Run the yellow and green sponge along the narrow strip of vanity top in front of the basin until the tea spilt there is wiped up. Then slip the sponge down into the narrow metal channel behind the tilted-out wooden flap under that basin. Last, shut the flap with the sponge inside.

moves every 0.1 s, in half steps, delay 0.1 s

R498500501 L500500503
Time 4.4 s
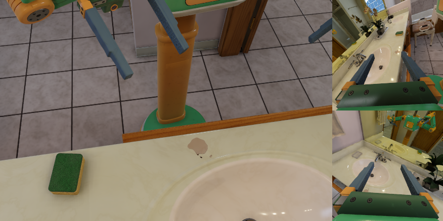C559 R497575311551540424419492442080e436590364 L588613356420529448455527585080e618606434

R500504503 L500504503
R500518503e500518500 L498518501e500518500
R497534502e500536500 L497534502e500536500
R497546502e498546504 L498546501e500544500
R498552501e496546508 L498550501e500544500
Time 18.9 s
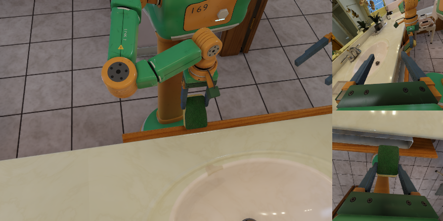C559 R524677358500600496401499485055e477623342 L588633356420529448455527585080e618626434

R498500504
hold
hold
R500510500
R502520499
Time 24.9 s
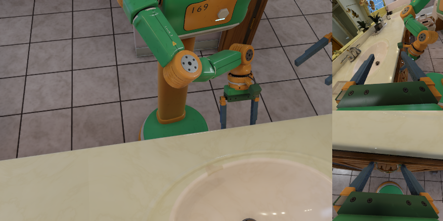C559 R558693344509581442401500485080e510630354 L588633355420529448455527585080e618626434

R502494479493500498500
R500496487496500498500
R498498491
hold
hold
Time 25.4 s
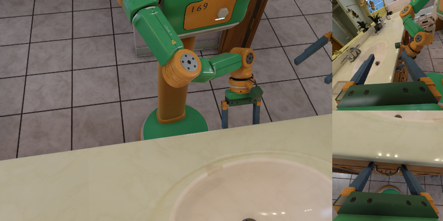C559 R559692341509579440401500485080e510629354 L588633356420529448455527585080e618626434

hold
R496488508503500500500
R493478528508500501500
R490470550514500502500
R487466562517500502500
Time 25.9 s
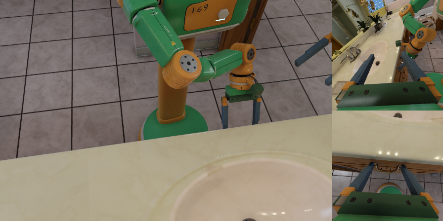C559 R558688346509583445401500485080e510628353 L588633355419529448455527585080e618626434

R486468558515500504500e512480499
R488476544512500503500e514474499
R494488525e510482500
hold
R497500502501500502500
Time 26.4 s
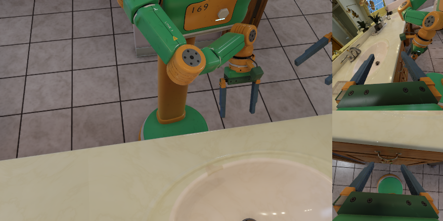C559 R556683356508588453401500484080e512624352 L588633356420529448455527585080e618626434

hold
hold
hold
hold
hold
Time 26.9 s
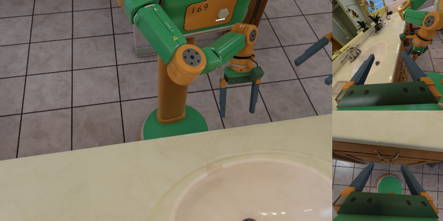C559 R556683356507588453401500484080e512624353 L588633356420529448455527585080e618626434

hold
hold
hold
hold
hold
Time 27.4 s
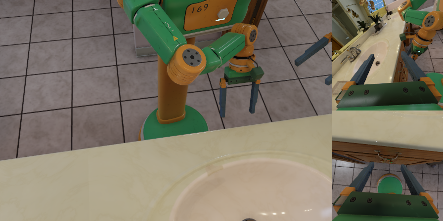C559 R556683356507588453401500484080e512624353 L588633356420529448455527585080e618626434

hold
hold
hold
hold
hold
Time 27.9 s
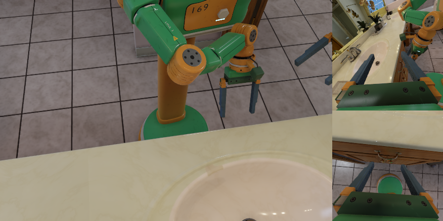C559 R556683356507588453401500484080e512624353 L588633356420529448455527585080e618626434

hold
hold
hold
hold
hold
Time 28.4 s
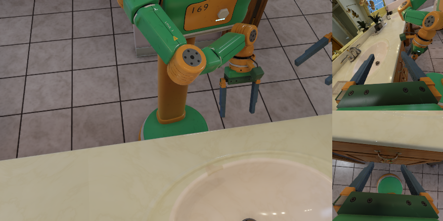C559 R556683356507588453401500484080e512624353 L588633356420529448455527585080e618626434

done
